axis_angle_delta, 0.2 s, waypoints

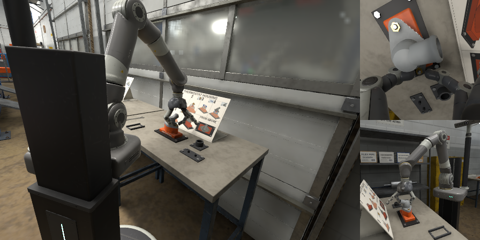R 495 -156 87, 2 -3 -100, 54 -84 4, 18, tips 0 -22 158, 30 123 158, 0 20 161, -30 123 158. Base. Camera -426 -398 435, 92 22 -31, 26 -96 8

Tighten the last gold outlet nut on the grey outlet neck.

position: 0.0 0.0 0.0; gripper: 1.9; thumb: 0.0 -0.1 0.1; index: 0.0 0.1 0.0; middle: 0.0 0.0 0.0; ring: 0.0 0.1 -0.1
base: 0.0 0.0 0.0
